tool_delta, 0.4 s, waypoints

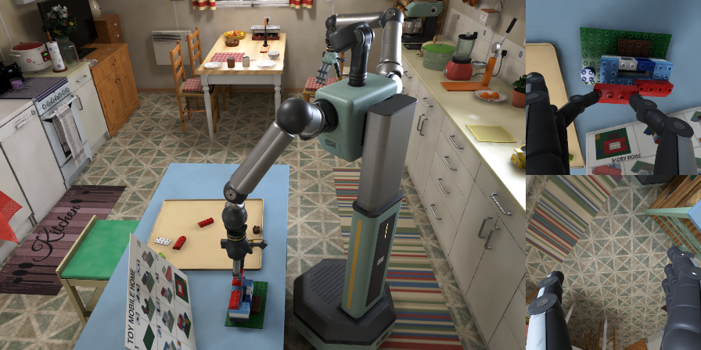R 344 717 1995, 0 100 0, -76 0 -65, 126, tips 0 -75 145, 23 74 147, 0 74 147, -23 74 147. L -105 970 872, 1 100 -2, -11 -2 -99, 37, tips 0 29 144, 23 -89 140, 0 -26 146, -23 -82 143. Base. Camera 1112, -2 56 83, 100 3 0

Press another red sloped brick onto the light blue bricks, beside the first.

R500500500 L498502506501500499485t500497499i500497498m500505499r500499500 B500500500
